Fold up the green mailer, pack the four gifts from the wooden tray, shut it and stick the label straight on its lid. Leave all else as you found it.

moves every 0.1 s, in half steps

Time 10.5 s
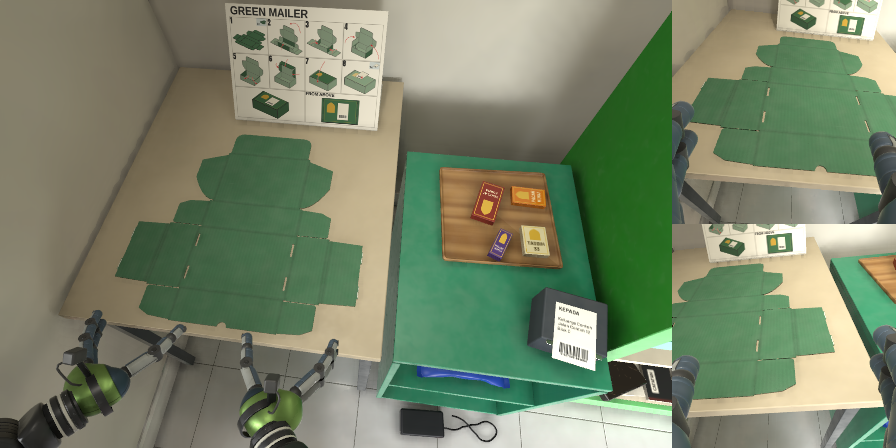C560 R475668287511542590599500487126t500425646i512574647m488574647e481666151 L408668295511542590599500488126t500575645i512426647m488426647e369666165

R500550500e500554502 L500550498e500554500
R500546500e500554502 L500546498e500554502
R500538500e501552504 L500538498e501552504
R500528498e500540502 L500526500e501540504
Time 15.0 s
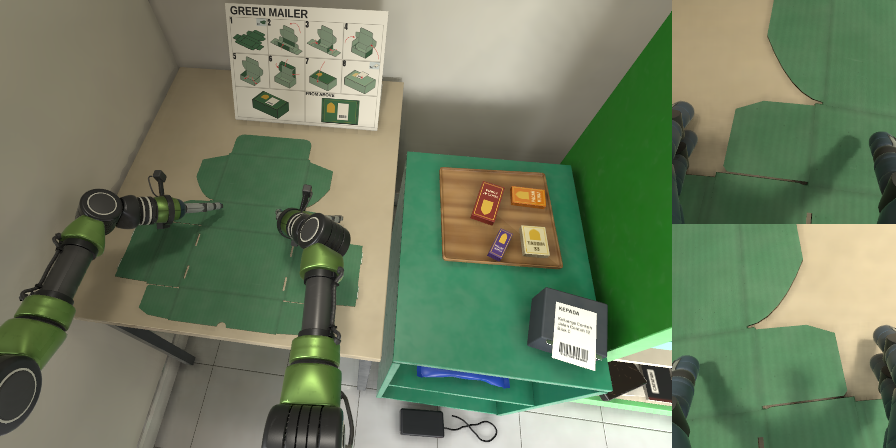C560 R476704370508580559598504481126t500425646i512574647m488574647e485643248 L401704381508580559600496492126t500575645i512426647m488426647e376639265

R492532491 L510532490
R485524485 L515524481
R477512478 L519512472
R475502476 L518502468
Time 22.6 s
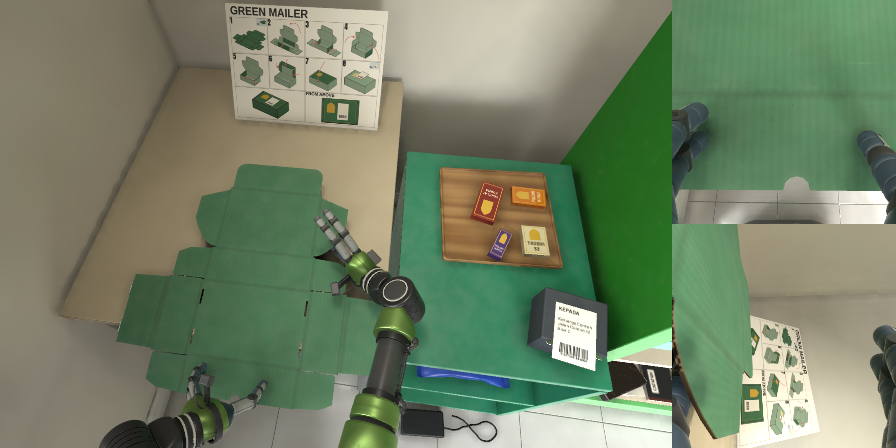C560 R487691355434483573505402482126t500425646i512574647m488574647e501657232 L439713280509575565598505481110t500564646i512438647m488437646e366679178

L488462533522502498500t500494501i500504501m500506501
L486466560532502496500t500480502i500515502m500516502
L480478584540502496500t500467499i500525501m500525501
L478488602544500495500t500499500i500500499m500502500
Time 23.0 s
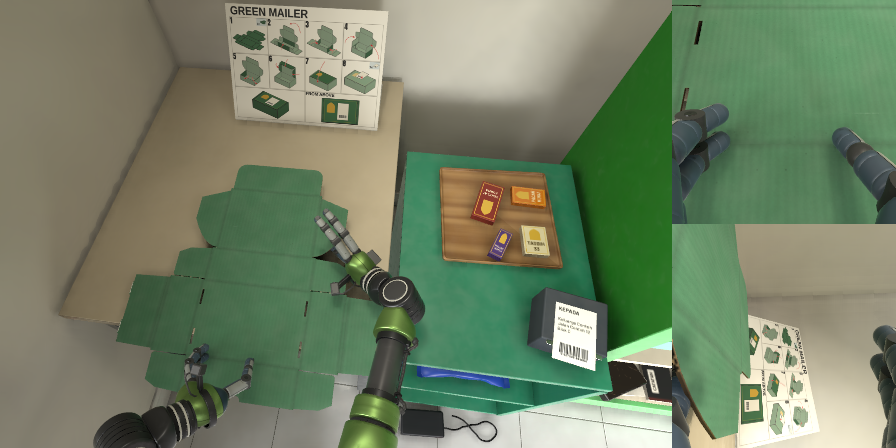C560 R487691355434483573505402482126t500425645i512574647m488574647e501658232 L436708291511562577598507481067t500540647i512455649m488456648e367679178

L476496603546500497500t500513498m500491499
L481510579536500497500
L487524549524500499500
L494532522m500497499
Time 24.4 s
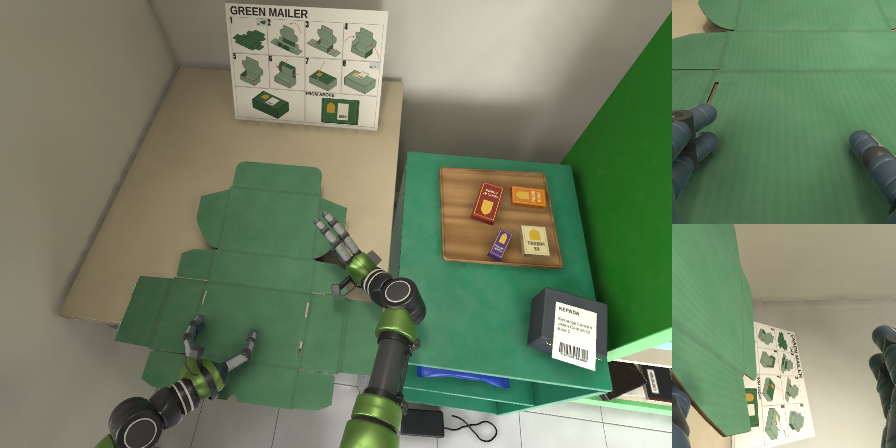C560 R487690353431479569506403477126t500426646i512572647m488572648e502656233 L433710305513543589598508482100t500559645i512442647m488442646e370680182

R489464455532456496500t500525506i500482505m500482505
R488450449531446492500t500528504i500480504m500480504 Lt500500501
R485442446524440489500t500521502i500486502 Lm500500501
R480438443517438482500t500515501i500491501m500490501
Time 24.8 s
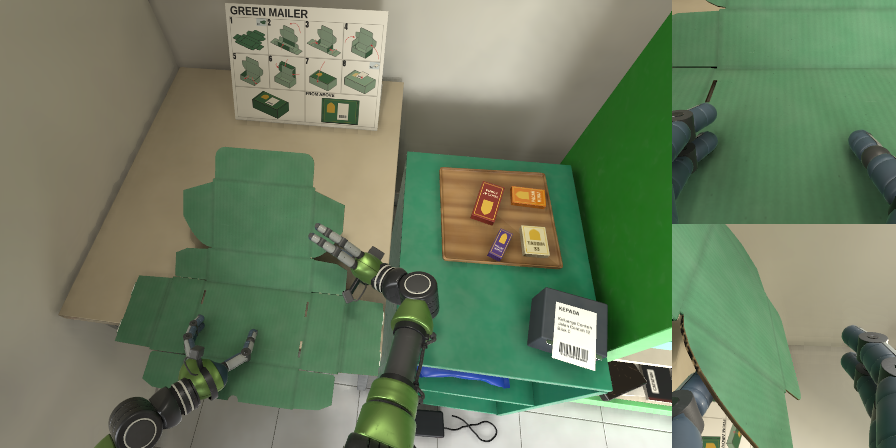C560 R485684346416472548510407464087t500449652i512553652m488553652e507648240 L434709305513543589598508482100t500559645i512442647m488442646e370680181

R477440437510438478500m500496500
R474452430504442471500m500498500 Lt500501500
R473466426502448469500t500504500m500499500
R474496432504460471500t500504500i500499500
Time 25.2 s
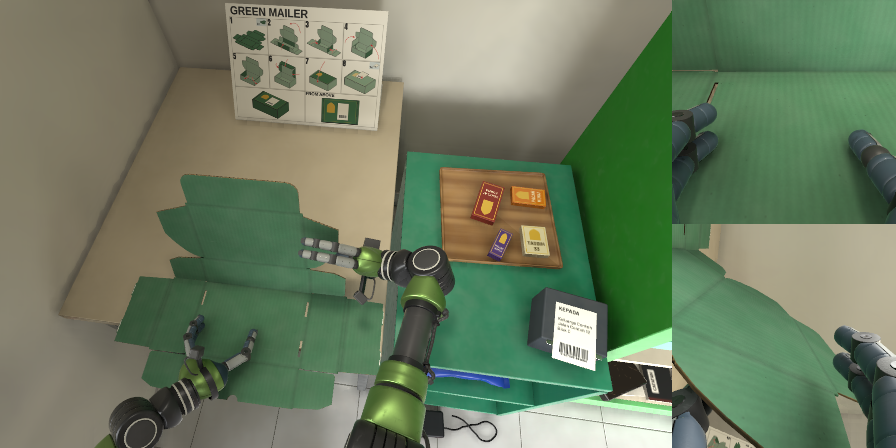C560 R481675333402485512509408462072t500458652i512547653m488547653e508645242 L433710305513544589598508482100t500559646i512442647m488442647e370680181

R478524443505472476500t500502500i500500501m500501500 Lt500501500
R482558461509484486500t500506498i500495498m500496498
R487578474513494491500t500510497i500492498m500492498
R485580478526508487500t500509497i500491498m500492498
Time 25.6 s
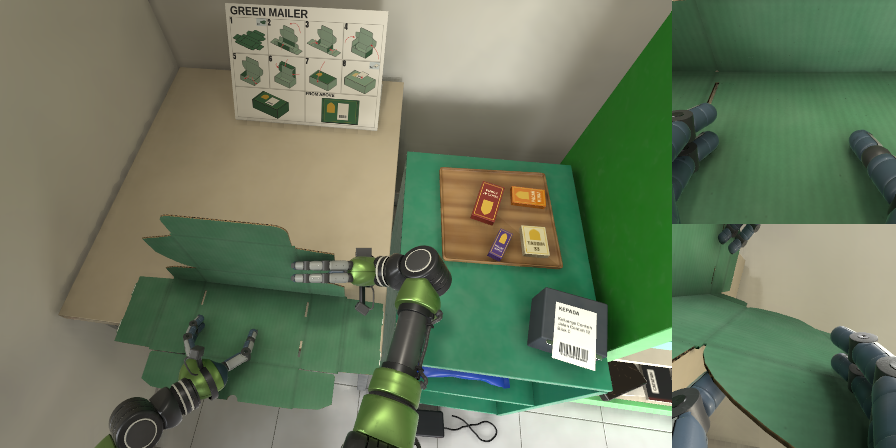C560 R478680326400495499504409459064t500463651i512544653m488545652e506649239 L433710305512543589598508482100t500559646i512442647m488442647e370680182

R484568479541520480500t500511495i500485495m500487497
R481554475552528473500t500501497i500492496m500492496
R479540478557530470500t500498497i500494496m500493496
R478534482558530466500t500485498i500509498m500507497
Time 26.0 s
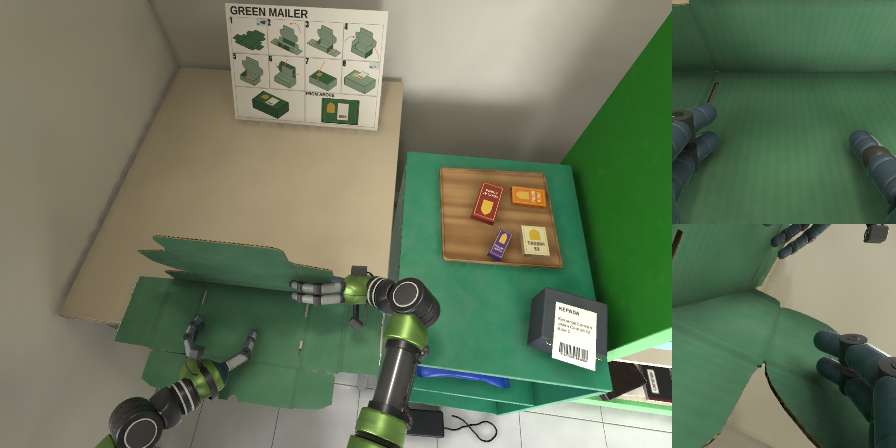C560 R476692322401508512486424437043t500472647i512531647m488532648e500664224 L433710305512544589598508482100t500559646i512442647m488442647e370680182

R479530486558528462500t500479499i500516499m500515499
R480528490555528458500t500478499 Lm500499500
R480526492552526455500t500483498i500510500
R480526494551524451500t500489498
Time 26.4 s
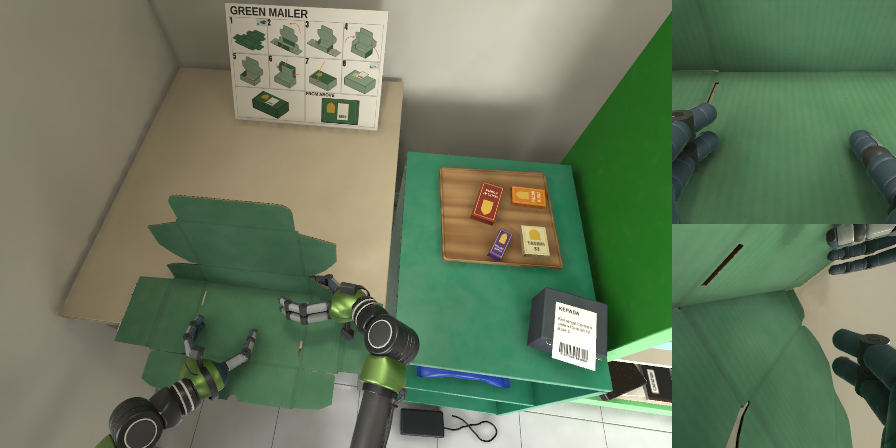C560 R472697321408524531461454420080t500448645i512545647m488545647e492673207 L433710305512543589598508482100t500559646i512442647m488442647e370680182

R483524495549524447500t500495499
R483524497546522444500t500499500
R486522501541520441500t500502501 L498522498
R491522504534514438500t500504501
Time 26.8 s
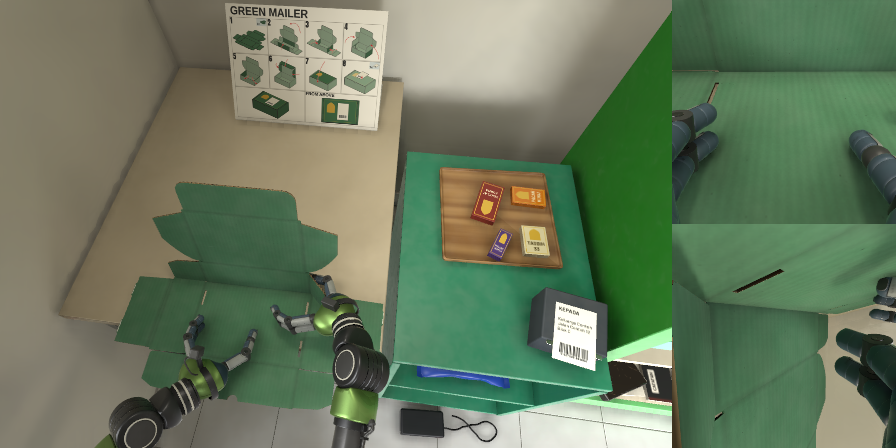C560 R470701320423540550443491419087t500443644i512547647m488546647e486678194 L433710305512543589598508482100t500559646i512442647m488442647e370680182

R493520505526512438500t500506501
R495522505520508445500t500508501 Lm500498501
R495524505514506456500t500509501
R496528503511502471500t500510501 Lm500498500
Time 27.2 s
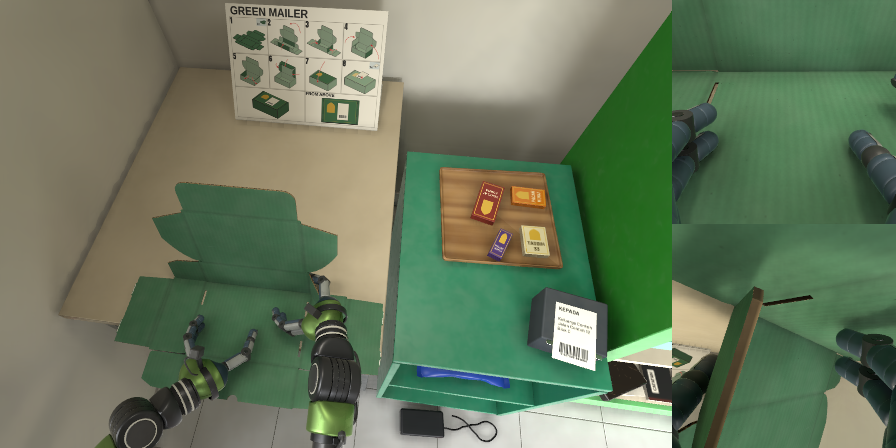C560 R470705321442555559440520422084t500445645i512547647m488546647e484679189 L433710305512544589598508482099t500559646i512442647m488442647e370680182

R496530501509502484500t500510501
R496532501t500508501i500495500m500496500
R496534501t500513501i500490501m500491500
Rt500516500i500487501m500488500
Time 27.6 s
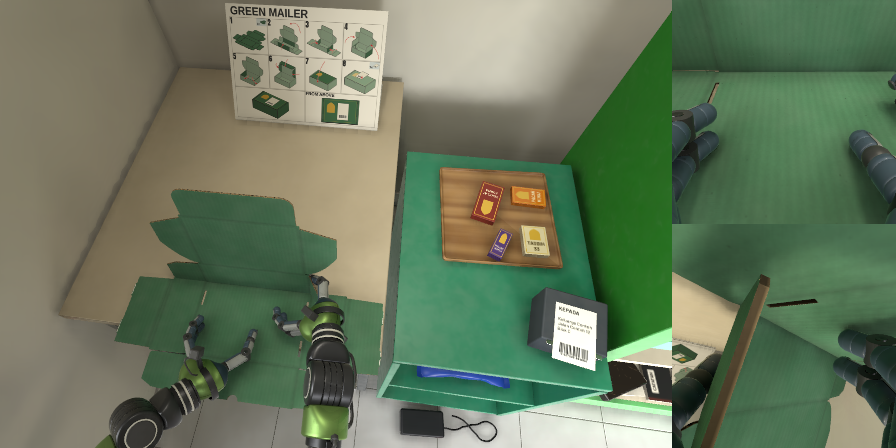C560 R470705321444555562439524424080t500449645i512548645m488543647e483679188 L433710305512543589598508483100t500559646i512442647m488442647e370680182

R496532501502496489500t500513500i500489501m500493500 Lt500501500
Rt500508500i500492501m500499500
Rt500503501i500494501m500504500
R496532503t500499501i500496501m500506500
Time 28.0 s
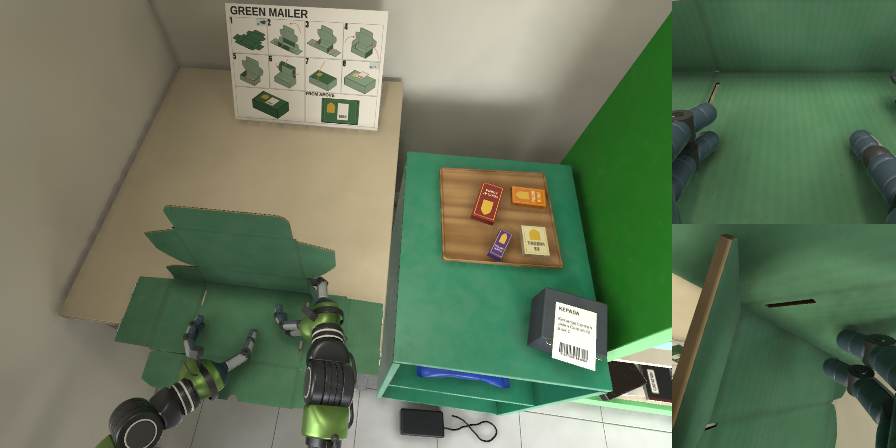C560 R470705321444556561440524424072t500453645i512547645m488538647e483679188 L433710305512543589598508483100t500560646i512442647m488443647e370680182

Rt500499500i500497501
R496534503t500499500i500498501m500505500 L498512500t500492500i500508500m500507500
R498536502t500499500i500499501 L498494500t500488500i500511500m500511500
R498538502 L484476509493506504500i500511500
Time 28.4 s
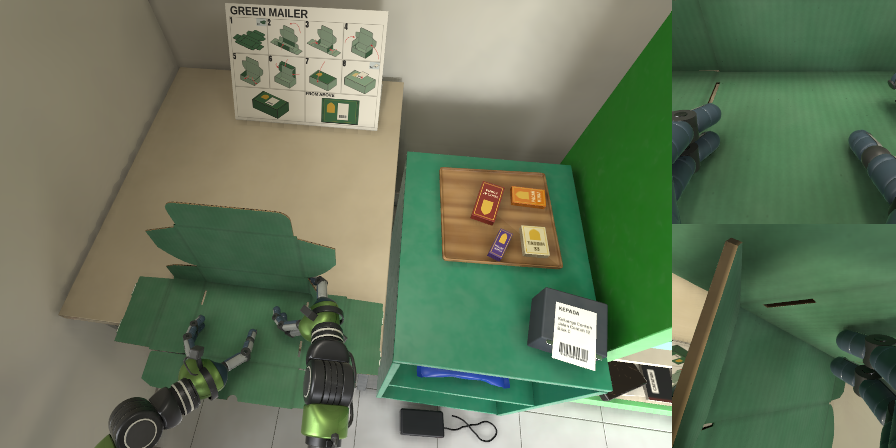C560 R470706321444556561441524423078t500450645i512546645m488543647e483679188 L433710305512544589598509482093t500556645i512448647m488445647e370680182

R498542502506500491500m500502500 L456458527490516502500t500488500i500511500m500512500
Ri500499502 L426454547488528500500t500495500i500505500m500504500
Rt500500501 L402466562485538499500t500495500i500505500m500505500
Ri500499503 L388480571483544497500t500495500i500504500m500504500
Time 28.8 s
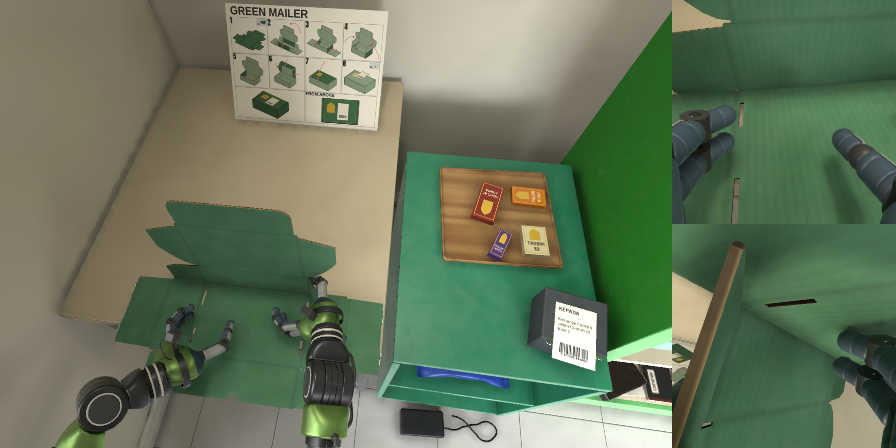C560 R470706321444556561441525423080t500449645i512547644m488545647e483679188 L423703310523549584595508470072t500545646i512457647m488455647e372680186

Rt500501500 L382488575481546498500t500482498i500513499m500514499
Rt500505500i500497503m500498500 L385492580481546498500t500496500i500503500m500503500
Rt500509500i500494503m500495500 L397494588484544499500t500502500i500499500
Rt500512500i500491503m500492500 L429500596486536501500
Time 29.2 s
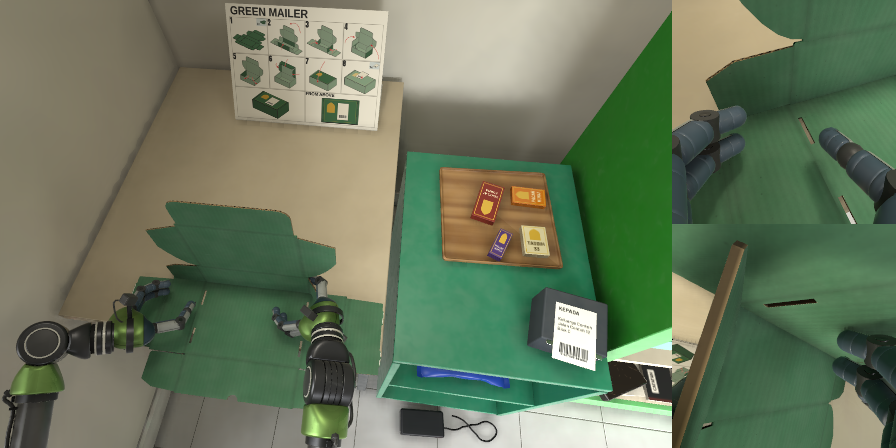C560 R470706321444556561441525423078t500450646i512547644m488544647e484679188 L405701322544556570584502445058t500537645i512463647m488462647e371678207

Rt500507500i500493502m500496500 L475508601490528502500m500497500
Rt500503500i500495502m500499500 L520510578494516501500i500498500
Rt500499500i500496502m500503500 L549508533
Rt500498500i500497502m500504500 L555502481498496500500
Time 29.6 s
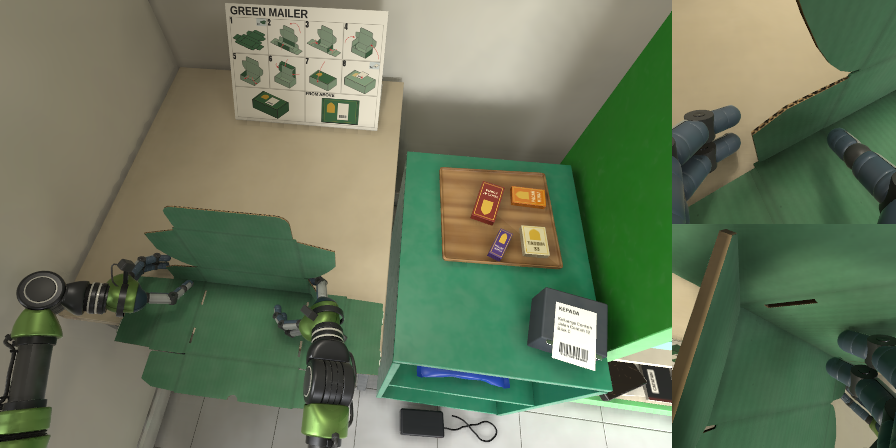C560 R470706321444556561441524423073t500453645i512547644m488540647e484679188 L403702334553558562576500435065t500542645i512460647m488459647e369671226

Ri500498503m500504500 L545498440500490502500
Rt500499500m500503500 L538498423500482500500
Rt500499500 L543498420500474500500
Ri500499503m500502500 L558500431498464500500
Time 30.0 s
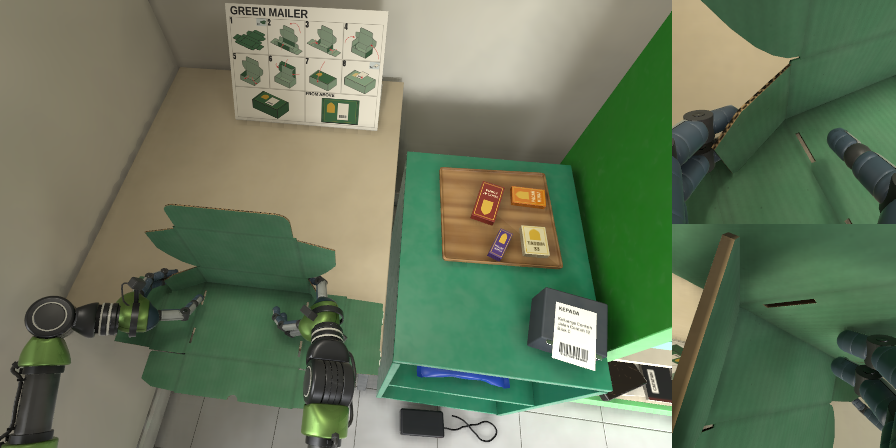C560 R470706321444556561441524423078t500450645i512547644m488543647e484679188 L410701325548559565580500440066t500542645i512459647m488457647e372677212

Rt500499500 L571500445496458503500m500502500
L581500465496454501500m500503500
L588502482494452501500m500503500
Rm500501500 L590502500496454501500m500502500
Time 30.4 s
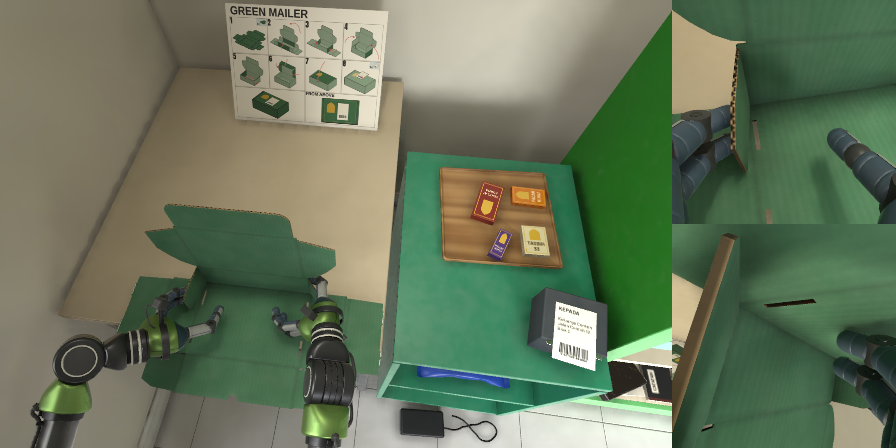C560 R470706321444556561441525423080t500449645i512546644m488545647e484679188 L423701316528561574593500464067t500542645i512457647m488459647e375679198

L591502516498458500500i500503500
L584502530500466500500m500499500
Ri500500503 L571502541500474498500
L553502540500484498500i500504499
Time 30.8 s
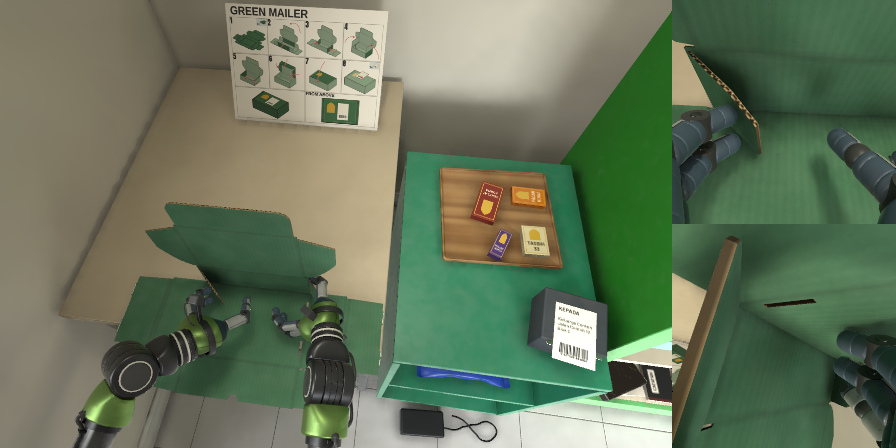C560 R470706321444556561441524423080t500449645i512547644m488545647e484679188 L436701319511562578599500485067t500542645i512457647m488459647e379679201

L537498531500490500500
Ri500499503 L517496513502496500500
L500494488506502499500i500503500
Rt500501501 L481496455512508498500i500502500
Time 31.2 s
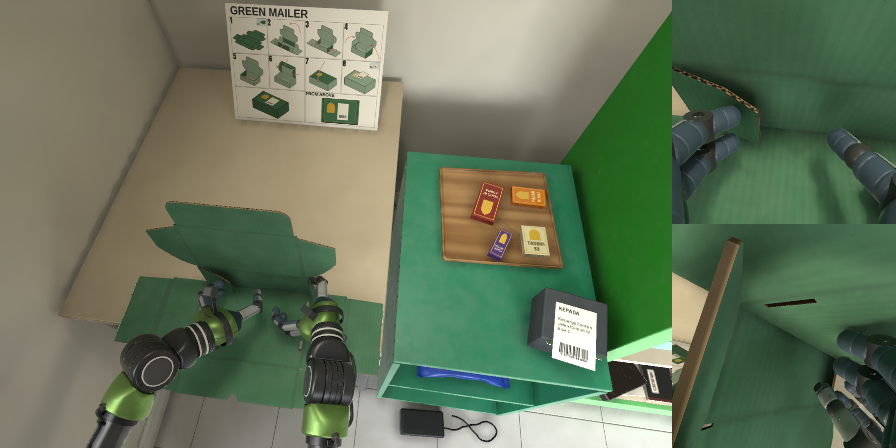C560 R470706321444556561441524423081t500449645i512547644m488545647e484679189 L440700322509561579599500489065t500542645i512460646m488459647e381678204

Rt500501500 L462500422520516498500
Rt500502500m500499500 L434504413530518496500i500500501
Rt500504500i500497502m500497500 L399508422539518492500i500499501
Rt500505500i500496502 L367512445543516489500
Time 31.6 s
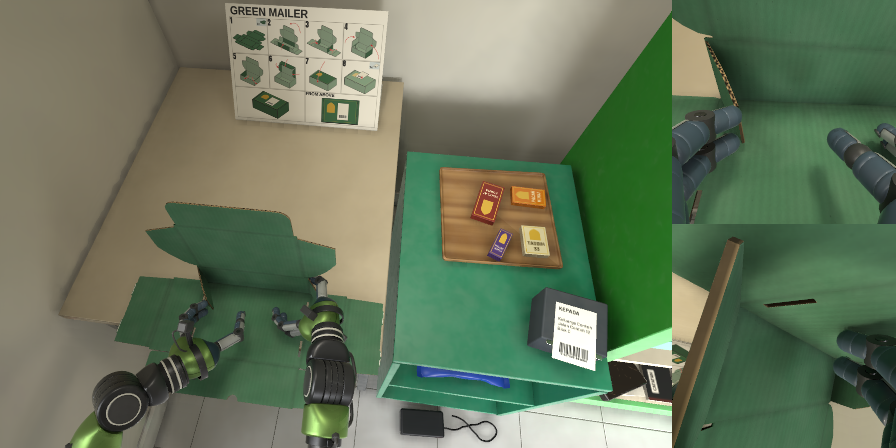C560 R470706321444556561441524423080t500449645i512547644m488545647e484679189 L433699310516551584598500481065t500542645i512461646m488459647e372680186

Rt500503500i500497502m500498500 L346514464547514489500i500499500
Rt500501501i500498503m500501500 L338514475548512486500
Ri500499503 L334514478548510486500
Rt500500501 L340516475550510486500
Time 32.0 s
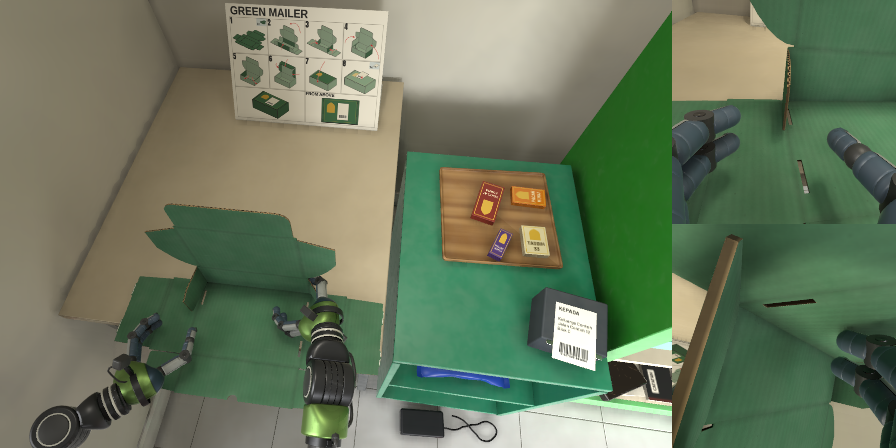C560 R470706321444556561441525423078t500450646i512546644m488544647e484679188 L405701303528523593596499472066t500542645i512460647m488459647e373678171

L351520467554508485500
Rt500501500 L369530457556506483500
Rt500504500i500497503m500498500 L387540447557504480500
Rt500506500i500495503m500497500 L416552449550502484500
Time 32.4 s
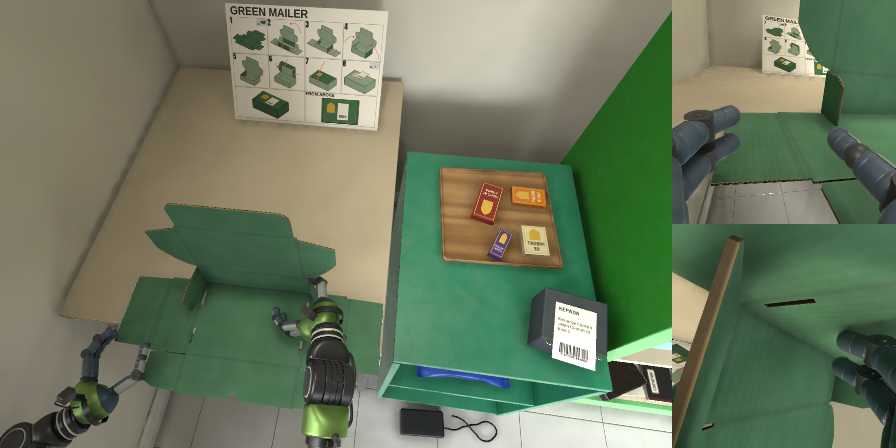C560 R470706321444556561441525423079t500450646i512546644m488544647e484679188 L382704295533491594594500466066t500542645i512459647m488459647e378679175

Ri500495502 L451564459533500489500
Rt500503500i500497502m500499500 L480574473517500495500
Rt500501500i500498502m500501500 L496580482
Rt500499500m500502500 L515572485
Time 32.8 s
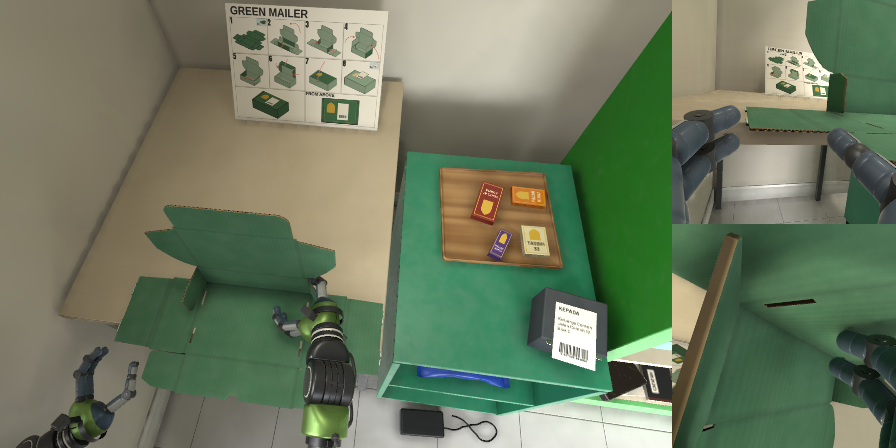C560 R470706321444556561441525423076t500451646i512546644m488542647e484679188 L376715289533475591594500466066t500542645i512459647m488459647e375680182

Ri500499503m500503500 L538552484498504500500
L554520485498508500500
L556486487496510501500
Rt500499500 L545458493494510501500
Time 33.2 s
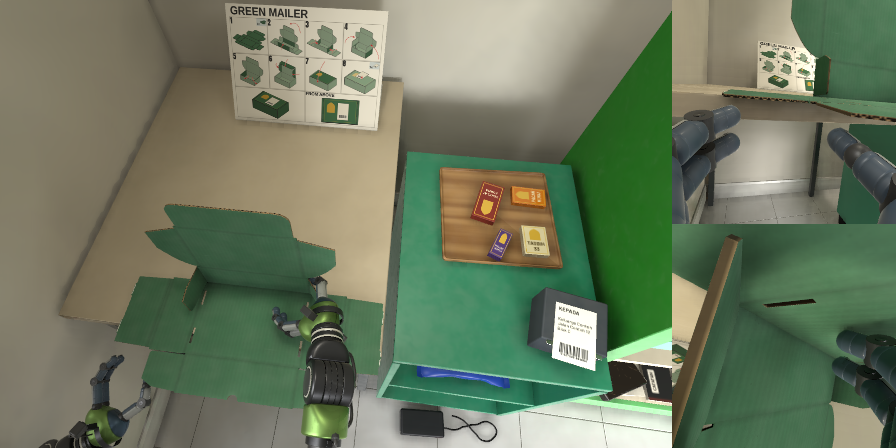C560 R470706321444556561441525423079t500449646i512546644m488544647e484679188 L383720286536475590593500463066t500542645i512459647m488459647e375680182

Ri500500502m500501500 L530438498493508504500
L523428504495510503500
Rt500503500i500498502m500499500 L528428507496514503500
Rt500506500i500497503m500497500 L540436508498520500500
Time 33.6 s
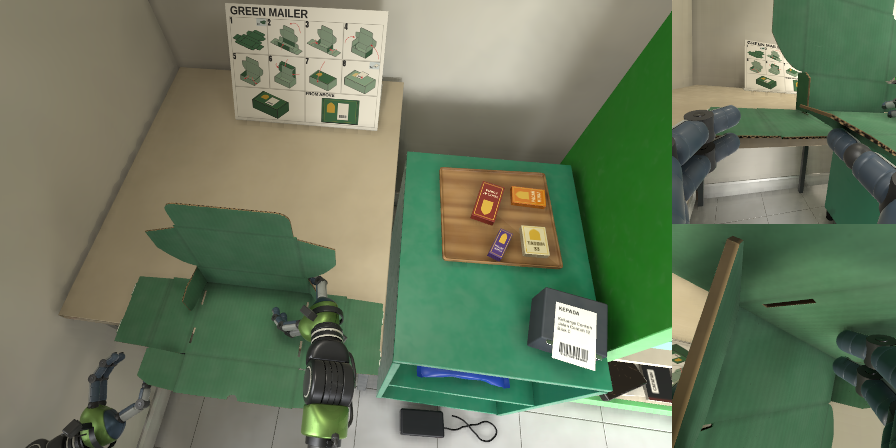C560 R470706321444556561441525423080t500448646i512546644m488545647e484679188 L388709285541479589591500458065t500542645i512459647m488459647e378679174

Ri500496503m500496500 L555450507498524500500
Rt500504500m500498500 L560468504498526500500
Rt500502500i500498503m500501500 L559484500496522503500
Rt500501500 L542500498495516503500t500509500i500493500m500493500
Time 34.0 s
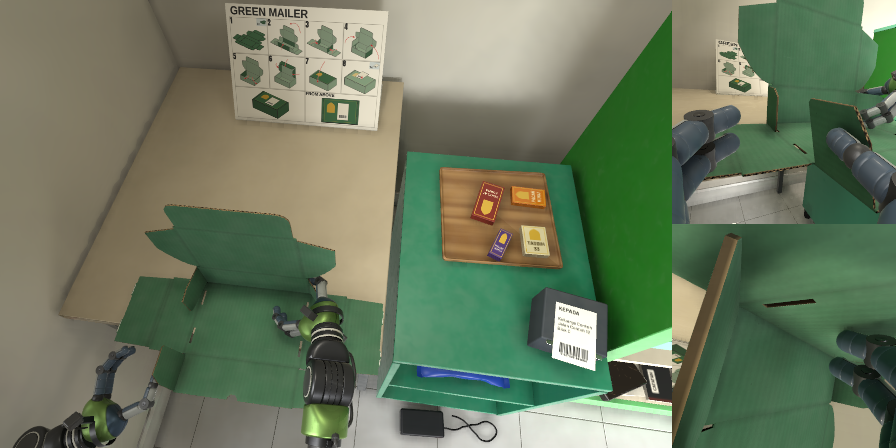C560 R470706321444556561441525423076t500451645i512546644m488542647e484679188 L397702285553480583584500446065t500541645i512459647m488459647e377679174

Rt500499500i500499502m500502500 L518516498t500511500
Rm500502500 L489534498t500512500
L467548498498498500500t500508500i500497500
Ri500500503 L461562500496496503500t500512499i500492500m500493500
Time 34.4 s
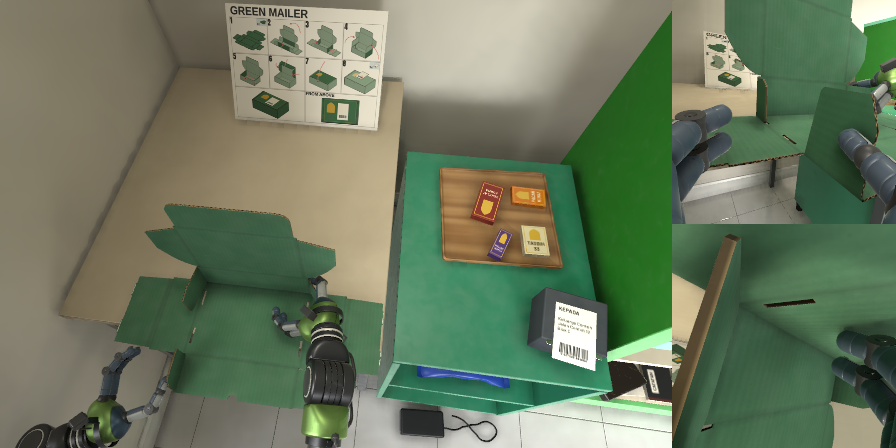C560 R470706321444556561441525423079t500449645i512546644m488544647e484679188 L397706284556482581582500443082t500552646i512453647m488452647e377679176

R500542502m500501500 L467574500493496505500i500493500
Rt500500501m500501500 L480576502491496506500t500509499
L490572502491496506500
L496552503493498505500t500498501
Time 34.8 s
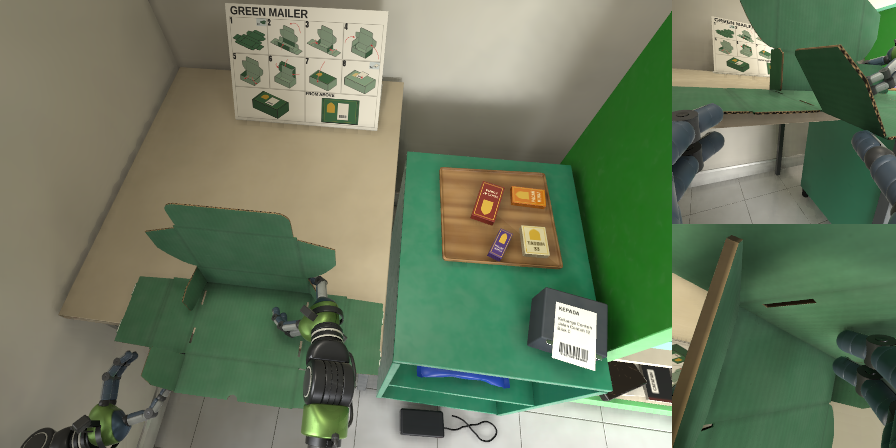C560 R470706321444556561441525423080t500448646i512546644m488545647e484679188 L392717284554486583584500445098t500562645i512447647m488446647e376680180

Rt500502500i500498503m500499500 L500532502t500494501
Rt500506500i500496503m500496500
Rt500510500i500493503m500493500 Lt500496500
Rt500510500i500492503 L501502506498498500500
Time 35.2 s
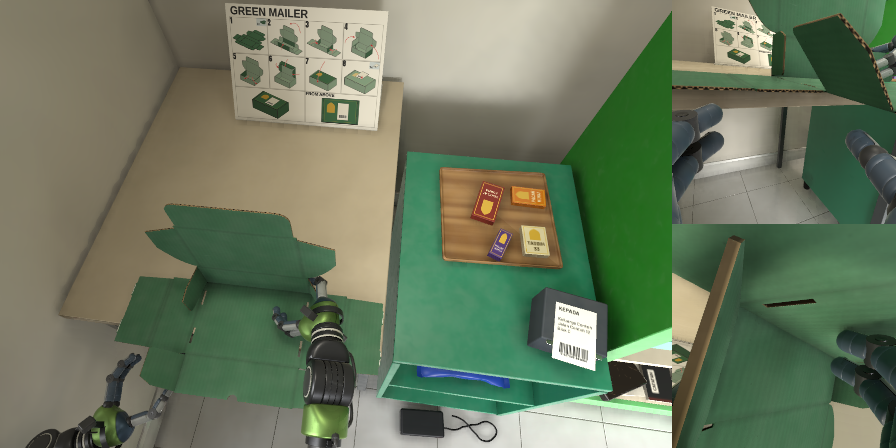C560 R470706321444556561441525423078t500450646i512546644m488543647e484679188 L392721284554489583584500446093t500557646i512446647m488446647e375680181

Ri500491502m500495499 Lt500499500
Rt500504500i500493502m500499500
R498542502504500489500t500502500i500494502m500501500
Rt500500499i500495502m500503500 L505504503498502500500t500504500i500495500m500495500
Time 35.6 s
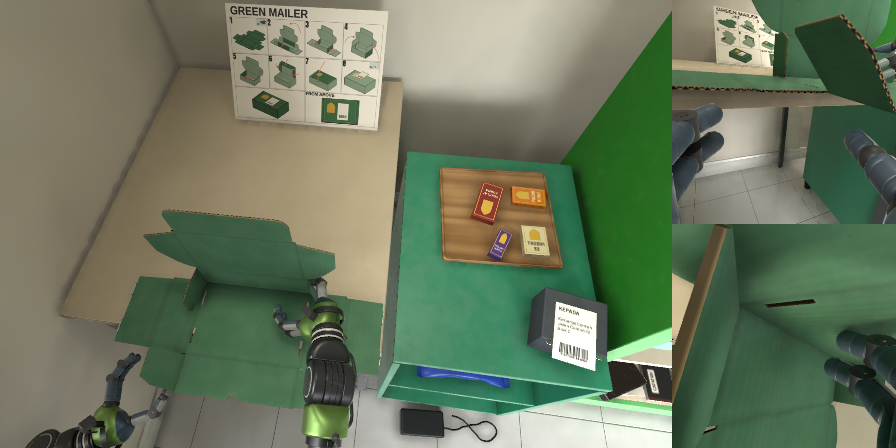C560 R470706321444556561441524423071t500454646i512546644m488538646e484679188 L392721284553489584584500446092t500555646i512446647m488446647e375680181

Ri500496502m500503500 L514502509496510499500t500505500i500494500
Rt500499500m500503500 L528498519493520495500m500495500
R500542502 L545494530489532494500
Ri500497502 L556494534486540491500t500504500i500496500m500495500
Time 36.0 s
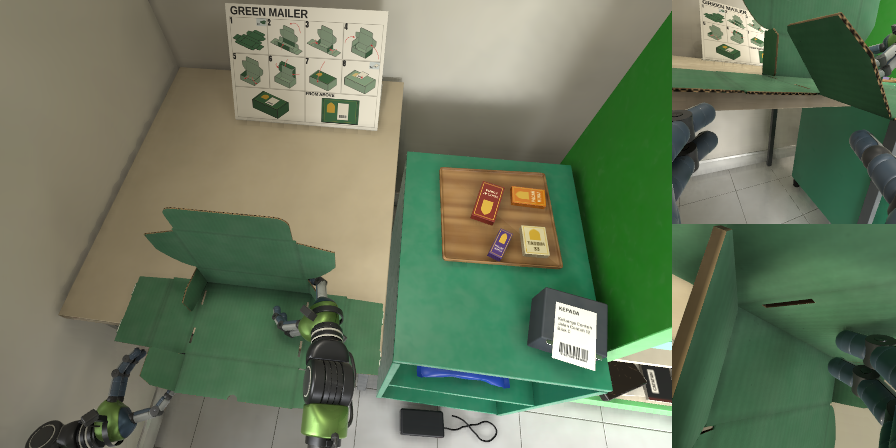C560 R470706321444556561441524423075t500451645i512546644m488541646e484679189 L396720285561490579579497439102t500560646i512441647m488441647e373680185

L547488529488534480500t500505500i500495500m500495500
Rm500501500 L533482520489522467500
L516474511490508459500
Ri500497503 L510468508492500461500t500499500
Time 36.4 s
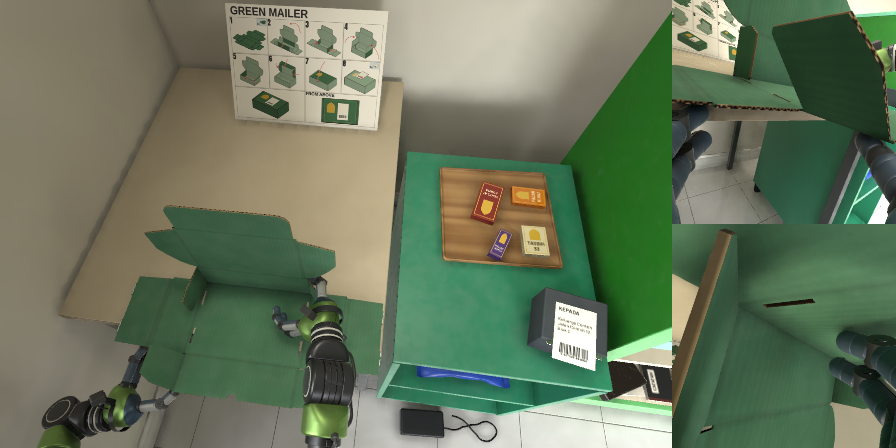C560 R470706321444556561441524423076t500451645i512546644m488542646e484679189 L402717289570485570567481428110t500564646i512437647m488437647e370680195

L508458509494494479500t500495501i500503501m500503501
L506450511496492499500t500488501i500509501m500509501
Rt500501500 L506450509495494517500t500483502i500514502m500514502
L508452509493498526500t500481501i500517502m500515501
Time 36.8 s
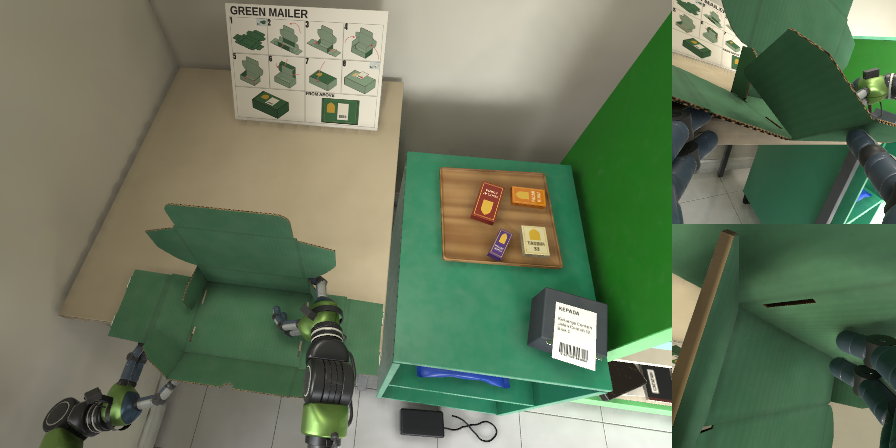C560 R470706321444556561441524423076t500451645i512546644m488542646e484679189 L403710290567484572568476431096t500555647i512440647m488444648e372680190

L508460509492500530500t500478499i500520501m500517500
L508464509490500533500t500480498i500519500m500514499
L508472509490500531500t500486498i500514499m500509499
L507476507491498528500t500486497i500517497m500511498
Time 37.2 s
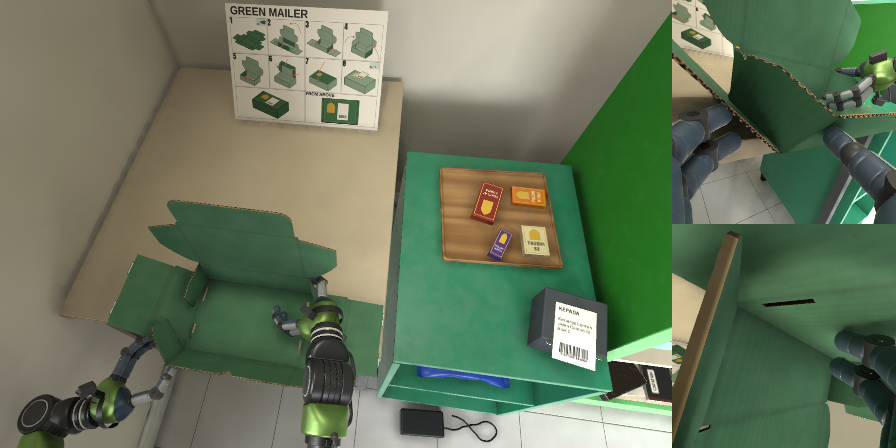C560 R470706322444556561441524423077t500450645i512545644m488542646e484679189 L404704290569500572572486432063t500538646i512454648m488461648e374680183

L510480508493498524500t500490498i500515498m500509498
L509486506494498522500t500493498i500512498m500506498
L511488506494500520500t500501500i500504500m500498500
L511488506494500520500t500512501i500493500m500488501
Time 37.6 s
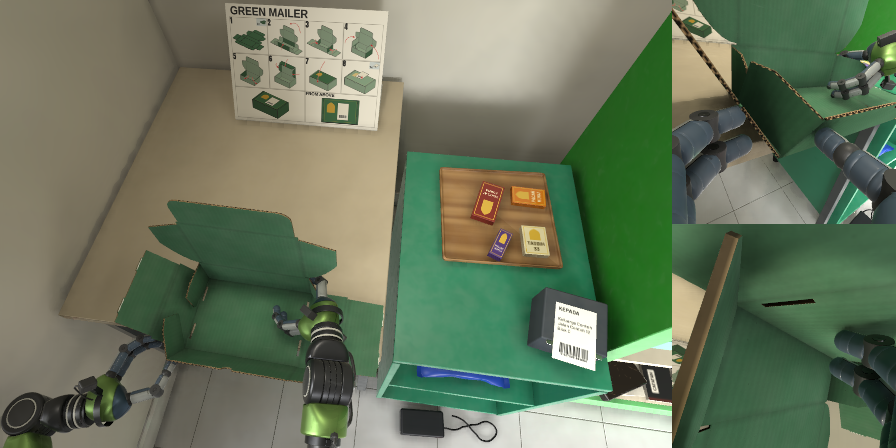C560 R470706322444556561440524423077t500449645i512545645m488542646e484679189 L405702291568512573573493433049t500532644i512463647m488468646e374680180

L512486508494500520500t500519501i500487500m500482501
L512486508494498522500t500506501i500499500m500497500
L514488507494498522500t500508500i500496499m500495499
L513490505495496524500t500501500m500500499
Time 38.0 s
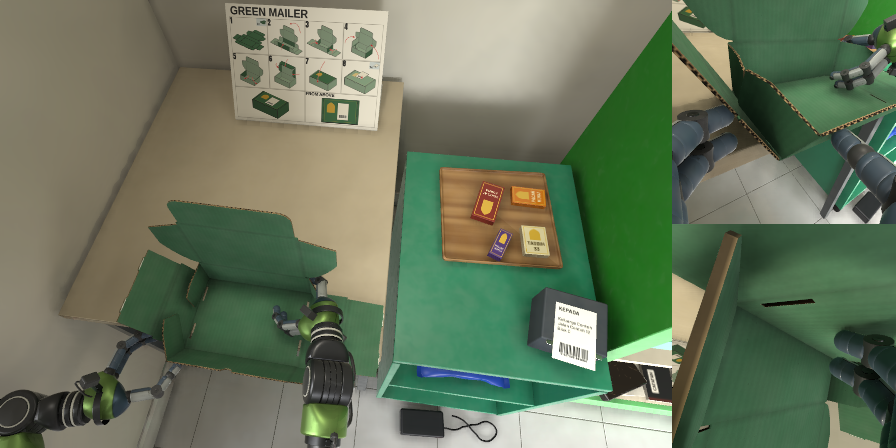C560 R470706322444556561440524423077t500449645i512545645m488542646e484679189 L406699291565522572574500433071t500545645i512455647m488458647e374680179

L516490507495496524500t500492500i500505500m500504500
L515490505496496523500t500482498i500512499m500511499
L516490507496496523500t500476496i500518499m500516499
L516490507496496523500t500485497i500512499m500510499
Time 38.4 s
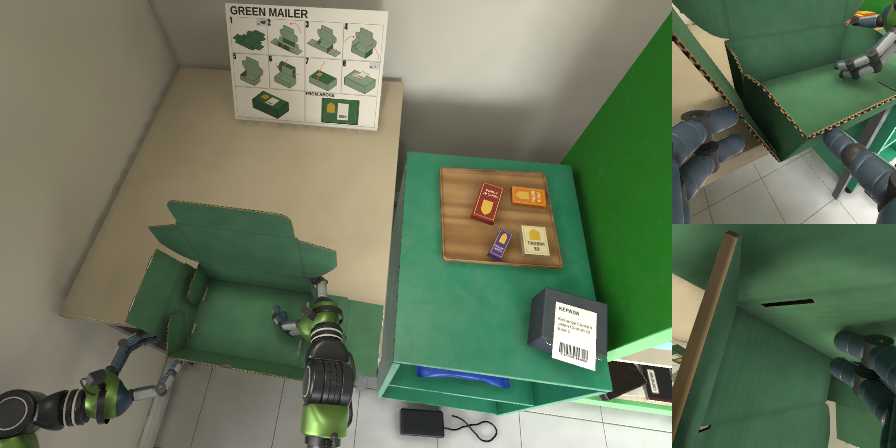C560 R470706322444556561440524424077t500449645i512545645m488542646e484679189 L408698291561532573575508434056t500536644i512460646m488465646e374679178

L512492508496496521500t500489498i500512499m500508499
L509494506497496517500t500499501i500504500m500500501
L507496507t500502502i500501500m500498501
Lm500496501
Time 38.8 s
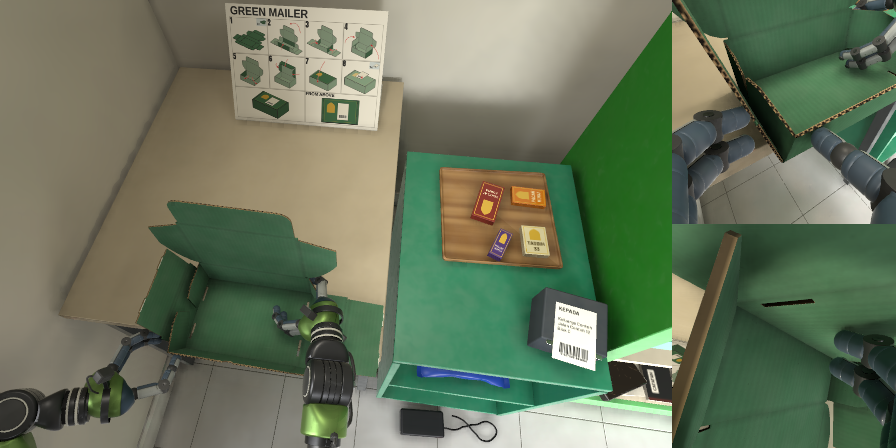C560 R470706322444556561440524424077t500449645i512545645m488542646e484679189 L409696291555540573575515436044t500530644i512466646m488470646e374679177

Lt500503501i500499500m500497500
L505504505498500500500t500503500i500499500m500497500
Li500498500m500497500
Lt500503500
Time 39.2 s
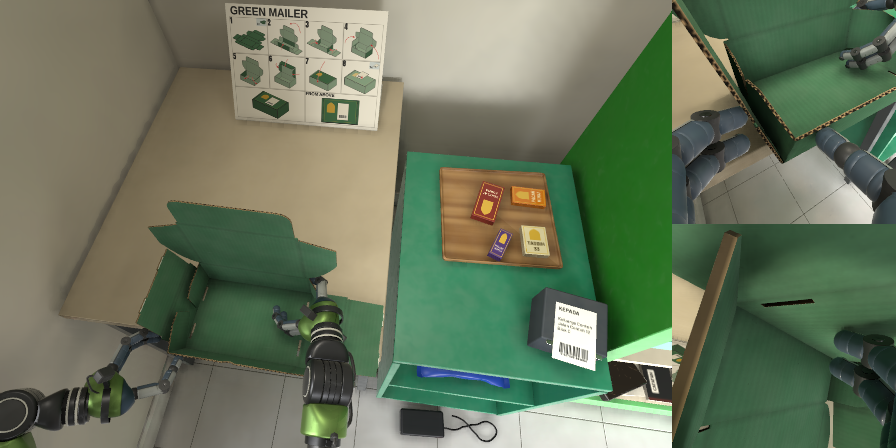C560 R470706322444556561440524424077t500449645i512545645m488542646e484679189 L409696291555540573575515436050t500533645i512464646m488466646e374679177

Lt500502501i500498501
Lt500502501
hold
Lm500499500
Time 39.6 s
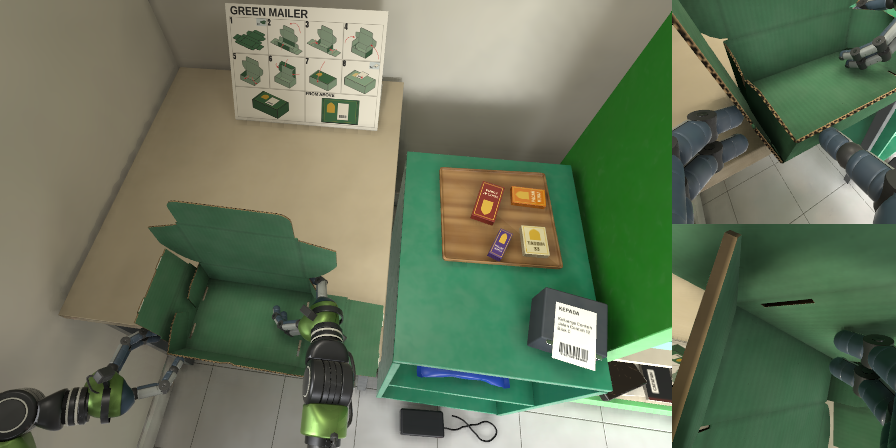C560 R470706322444556561440524424077t500449645i512545645m488542646e484679189 L409696291555540573575515436055t500535645i512462647m488465646e374679177

Li500501500
L504504507500500502500
L504502509500500512500i500501500
L503498514503500524500t500501500i500499500
L504492518504502538500
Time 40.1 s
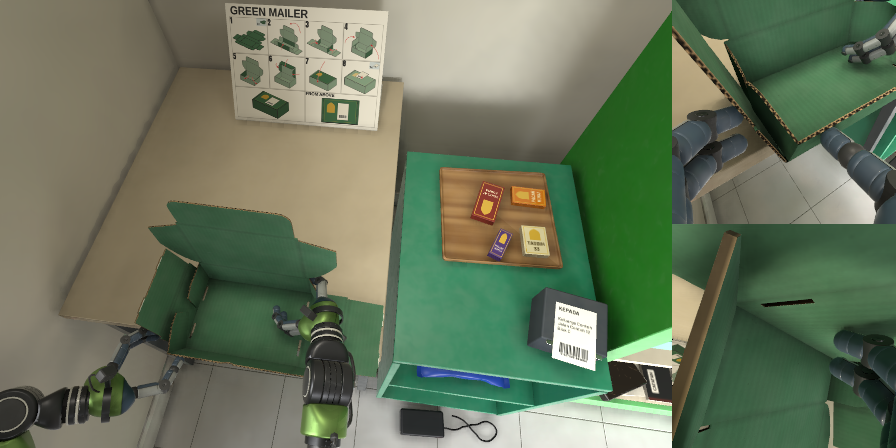C560 R470706322444556561440524424077t500449645i512544645m488542646e484679189 L409695292552543574574521436057t500537645i512461647m488465646e373679178

L504490522503502546500
L503488524504502552500
L503488524507500556500
L504488522513500555500
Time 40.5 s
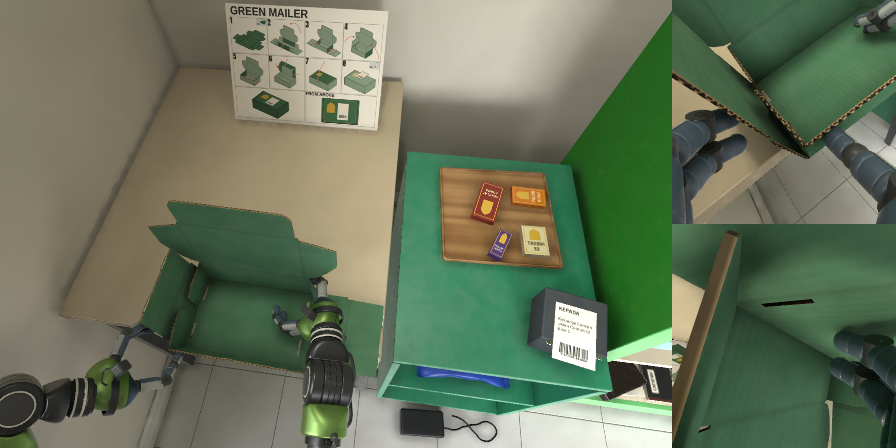C560 R470706322444555562440524424077t500449645i512544645m488542646e484679189 L409693295539554575563543436060t500540645i512460647m488465646e373680182

L505490517518500551500t500498500i500501500m500501500
L507492515524500548500t500493500i500504500m500504500
L507492513530502547500
L510492510531502545500t500492499
